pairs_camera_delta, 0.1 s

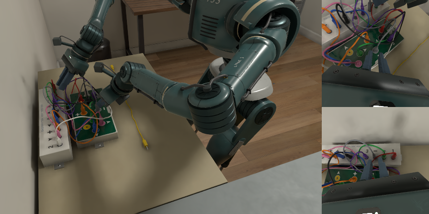R -354 -79 929, -57 80 20, -54 -55 63, 18. L -198 -18 890, -58 37 73, 50 -54 68, 18. Base. Camera 634, -1 -77 -64

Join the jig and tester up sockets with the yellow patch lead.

R: position x=+12 y=-20 z=+11 rotation rx=+6.2 ry=-1.9 rz=-4.6 | L: position x=+13 y=+0 z=-13 rotation rx=-4.8 ry=+4.7 rz=-2.0 | base forward=+0 left=+0 turn_left=+0.0
